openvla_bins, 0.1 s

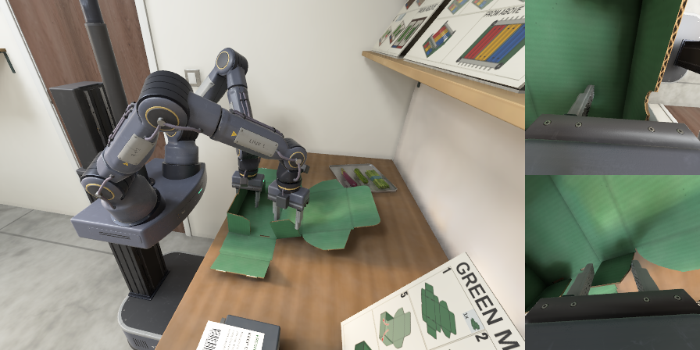R 76 139 731, 2 87 50, 84 26 -47, 61. L -55 104 915, -4 86 51, -98 -13 15, 59. Base. Camera 1381, 0 -87 -50

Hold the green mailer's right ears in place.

120 124 127 128 126 127 140 128 128 128 128 128 128 139 128 128 128
